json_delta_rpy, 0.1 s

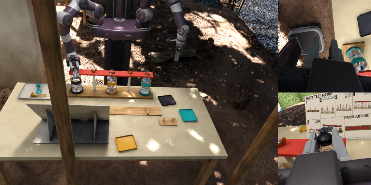R 454 -300 206, 97 25 2, 25 -97 -1, 31. L 325 434 249, 0 0 -100, 94 -35 0, 24. Base. Camera 1772 -54 1071, -77 13 -62, 8 99 10

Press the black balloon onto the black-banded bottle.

{"right": {"grip": 0.22}}
